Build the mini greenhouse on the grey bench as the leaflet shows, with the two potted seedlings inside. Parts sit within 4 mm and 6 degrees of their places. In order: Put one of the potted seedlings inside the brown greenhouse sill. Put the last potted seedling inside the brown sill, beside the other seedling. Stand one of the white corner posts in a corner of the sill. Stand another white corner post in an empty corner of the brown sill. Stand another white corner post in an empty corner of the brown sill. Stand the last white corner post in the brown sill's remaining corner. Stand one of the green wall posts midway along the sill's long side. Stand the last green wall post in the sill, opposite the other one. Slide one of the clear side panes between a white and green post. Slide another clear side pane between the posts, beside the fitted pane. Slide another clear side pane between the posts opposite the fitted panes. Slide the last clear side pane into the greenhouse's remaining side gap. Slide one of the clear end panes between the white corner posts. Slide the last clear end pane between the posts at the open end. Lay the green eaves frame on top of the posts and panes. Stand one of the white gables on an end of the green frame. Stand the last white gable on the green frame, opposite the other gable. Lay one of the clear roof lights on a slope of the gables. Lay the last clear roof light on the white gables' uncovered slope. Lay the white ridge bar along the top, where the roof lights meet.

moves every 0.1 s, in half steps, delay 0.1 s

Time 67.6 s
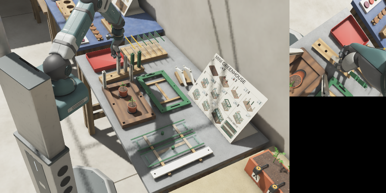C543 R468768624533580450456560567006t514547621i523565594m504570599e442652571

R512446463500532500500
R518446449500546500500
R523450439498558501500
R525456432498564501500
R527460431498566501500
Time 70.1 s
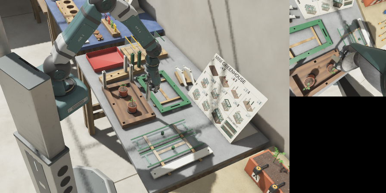C543 R512754550457580542555561443006t514546621i523565594m505570598e462625522

R535558456499546498500
R521546473500528500500
R510532486500514500500
R503516495
R500504500
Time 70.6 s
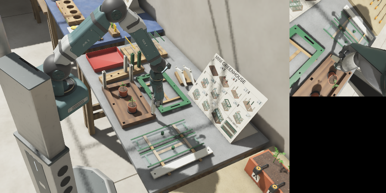C543 R519766542472580553535560429006t514547621i523565594m505570598e472633519

hold
hold
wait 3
R500500500500502500500
R499500503500506500500
R499504504500510500500
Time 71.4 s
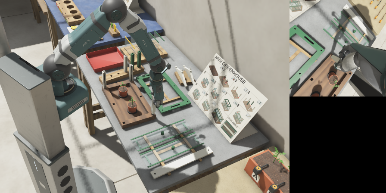C543 R519766542472580554535560428006t514547621i523565594m505570598e473634519

R499508504500508500500
R499510503500506500500
R500510500
R500510500
R500510500
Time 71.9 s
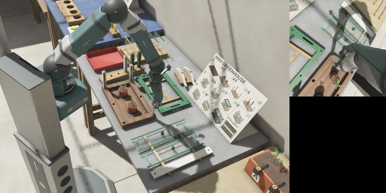C543 R519768543475580555531560426006t514547621i523565594m505570598e474635520

R500512500
R502512499
R500510500
R500508500
R500508500
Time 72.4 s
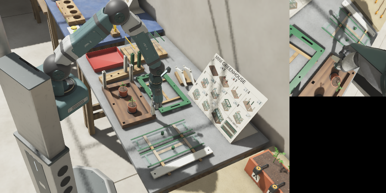C543 R519771543475580555531560426006t514547621i523565594m505570598e475637520

hold
hold
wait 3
Rt503490502i500499500m500499500
Rt504489503
Rt504488503i500501500
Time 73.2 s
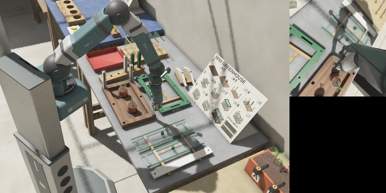C543 R519772543475580555531560426009t515543622i523564594m505569598e476637521

Rt501490502i500501500m500501500
Rt500494501
Rt500498500
Rt501500500
Rt501501500
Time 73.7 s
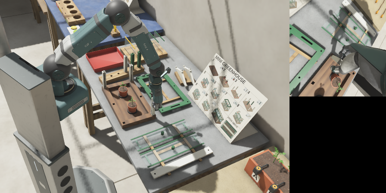C543 R519772543475580555531560426021t518532624i523565594m505570598e476637521

Rt502502500
Rt503501500
Rt503500500
Rt503499500
Rt503499500
R499498498
R501492497
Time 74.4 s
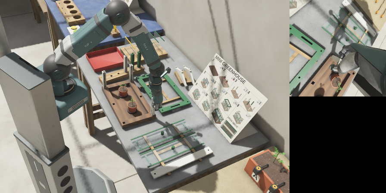C543 R519772543475580555531560426020t523532624i523565594m505570598e476637521

R501480497
R501468497
R497452503
R492438515501498502500
R480440538501496502500
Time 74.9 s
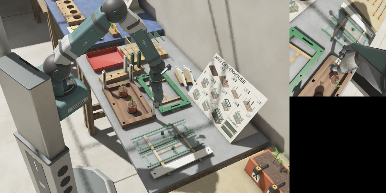C543 R520765543476580555531560426021t524532624i523565594m505570598e472633519

R472454559500494500500
R463472578500492500500
R457488591500492500500
R453496598500492500500
R453498598500490500500
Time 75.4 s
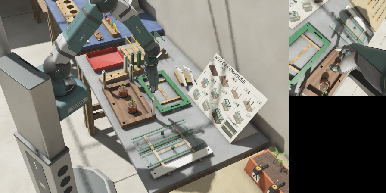C543 R511755560473580554535560428021t524532624i523565594m505570598e462627526

R453500598500490500500
R455500598500492500500
R455498598501494497500
R455498598501494497500
R453500598500494500500
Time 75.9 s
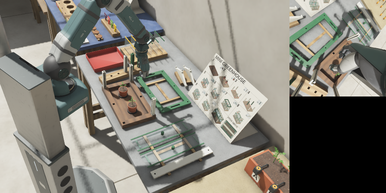C543 R499754587469580551541560431021t524532624i523565594m505570598e456629539

R453500598500494500500
R455498598
R455498598502498499500
R455504598502498499500
R457508597
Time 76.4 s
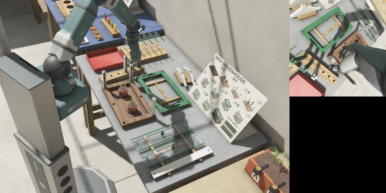C543 R486754613467580550543560433021t524532624i523565594m505570598e450634552

R460514588502500499500
R466518573
R477518549
R487514527
R495506512
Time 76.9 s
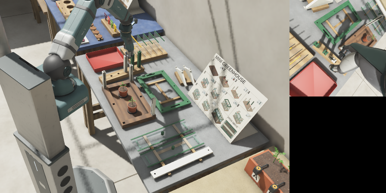C543 R477758635467580550544560433021t524532624i523565594m505570598e446644564

hold
hold
hold
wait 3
R501504497
R503512497
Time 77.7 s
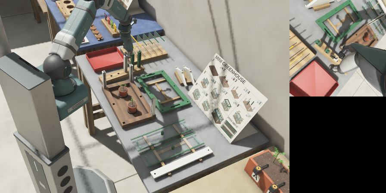C543 R476759636467580551544560434021t524532624i523565594m505570598e446645565

R503528497500502500500
R503540497
R501546497
R500546500
R500538500
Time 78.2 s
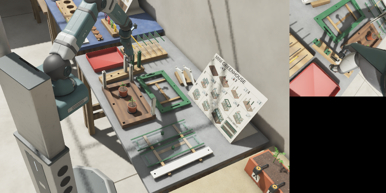C543 R477768636467580551543560433021t524532624i523565594m505570598e447649567

R499524503
R499512503
R499504503
hold
hold
hold
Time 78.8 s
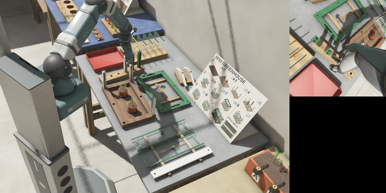C543 R476773636468580551543560433021t524532624i523565594m505570598e448653569

Rt493512497
Rt493513497
Rt495513496
Rt500512496
Rt501511496
Rt501510496
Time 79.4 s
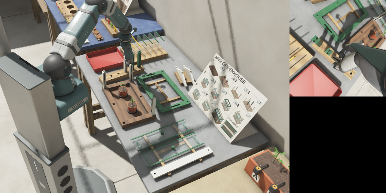C543 R476773636468580551543560433007t517545621i523566594m505570598e448653569

Rt500509497i500499500m500499500
Rt498508497
hold
hold
R500498500t499509496
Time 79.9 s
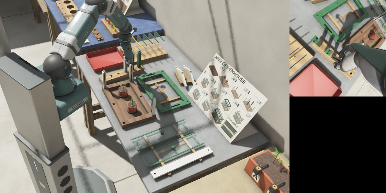C543 R476773636468580551543560433006t516547621i523566593m504571598e448653569

R500492500
R500482500
R499470498
R497458490500496500500
R495450478498492501500
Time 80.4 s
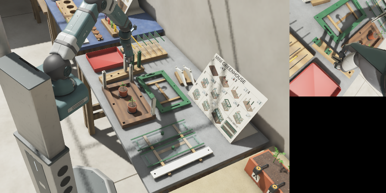C543 R476768636467580551544560433006t515547621i523566593m504571598e447651568

R491446457498484501500
R486446435500476500500
R483450417500470500500
R480456408498468501500
R481460403498468501500
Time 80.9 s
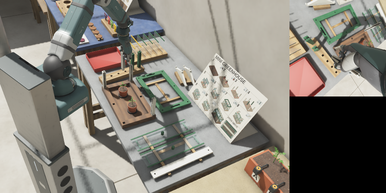C543 R472754620458580544556560443006t515547621i523566593m504571598e444635557

R481460403498468501500
R481460403498468501500
R481462405498468501500
R482472407498468501500
R482484409498466501500
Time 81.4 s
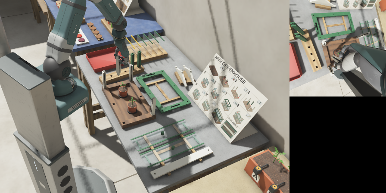C543 R466744593448580529570560462006t515547621i523566593m504571598e439620539

R485498410498466501500
R487510410498464501500
R489520409498462501500
R491524409498464501500
R498526411500464500500
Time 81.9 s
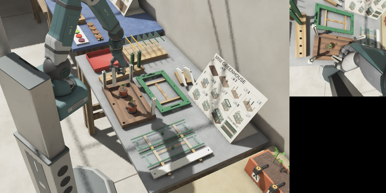C543 R462746568441580510579560487006t515547621i523566593m504571598e436614526

R505526415500464500500
R515528418498464501500
R526528421498464501500
R535530422500464500500
R538530421500464500500
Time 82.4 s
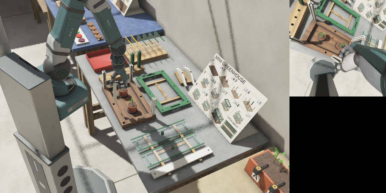C543 R466753544440580490579560513006t515547621i523566593m504571598e441614521

R542530420500466500500
R543530424500470500500
R539532436500476500500
R535534450500482500500
R524530468500490500500
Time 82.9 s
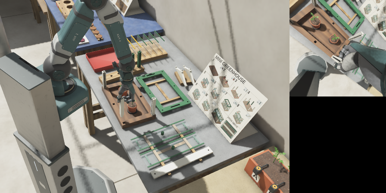C543 R476762524445579474572561533006t515547621i523566593m504571598e455619515

R512522486500494500500
R503512497
hold
hold
hold
hold
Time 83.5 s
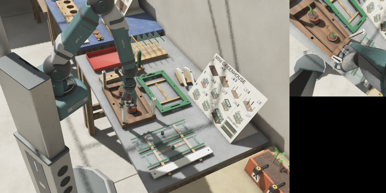C543 R479766521446579472570561536006t515547621i523566593m504571598e461623514

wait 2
R499500498499504498500
R499502498501508497500
R499504498499508498500
R497508499500506500500
R500510500500504500500
R500512500
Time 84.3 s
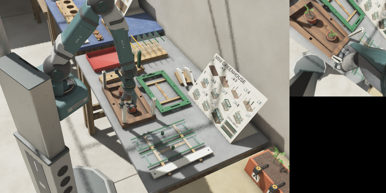C543 R478767521445580475573560533006t515547621i523566593m504571598e462623514

R500512500
R500512500
R500510500
R501510502
R501510502
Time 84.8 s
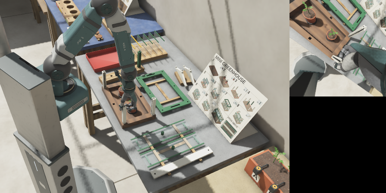C543 R478770521445580476573560532006t515547621i523566593m504571598e465626515

R500510500
R500508500
hold
hold
hold
